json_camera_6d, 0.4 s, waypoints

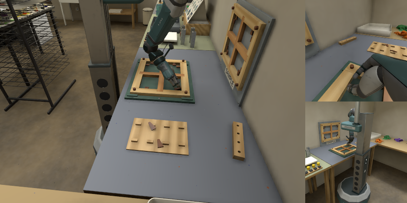R 134 -93 959, 62 57 55, 4 67 -74, 10, tips 15 29 124, 15 65 126, 7 44 72. Base. Camera 1366, 1 -79 -62
{"arm": {"position": [0.134, -0.093, 0.959], "rotation": [0.786, -0.478, -0.392, 0.039, 0.671, -0.740], "gripper": 0.010, "thumb": [0.015, 0.029, 0.124], "index": [0.015, 0.065, 0.126], "middle": [0.007, 0.044, 0.072]}, "base": [0.000, 0.000, 0.000]}

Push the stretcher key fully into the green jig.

{"arm": {"position": [0.131, -0.097, 0.954], "rotation": [0.690, -0.173, -0.703, -0.242, 0.860, -0.449], "gripper": 0.011, "thumb": [0.015, 0.029, 0.124], "index": [0.015, 0.065, 0.125], "middle": [0.007, 0.044, 0.074]}, "base": [0.000, 0.000, 0.000]}
